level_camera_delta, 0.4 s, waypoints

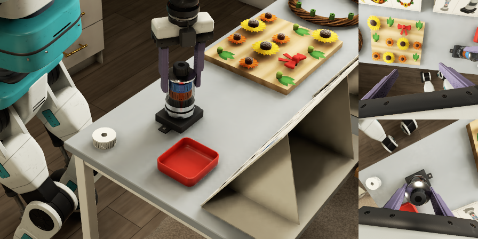R 25 783 1144, 0 100 0, 95 0 31, 67. L 148 630 1394, 0 100 0, -40 0 -92, 128. Camera 889, 2 61 79, 100 -3 0

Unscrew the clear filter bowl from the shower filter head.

R499500500500453500490 L500500500500500500500
